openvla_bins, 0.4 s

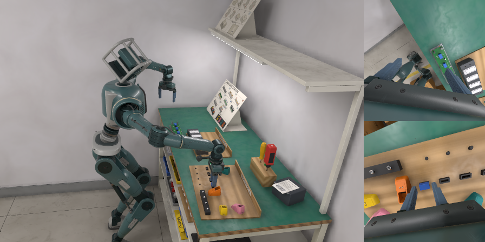R 164 317 1600, -5 91 42, -11 -43 90, 38. L -107 -162 2191, -5 91 42, 84 26 -47, 110. Base. Camera 997, 5 -91 -42

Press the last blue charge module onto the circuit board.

127 137 132 128 128 128 87 128 128 128 128 128 128 255 128 128 128
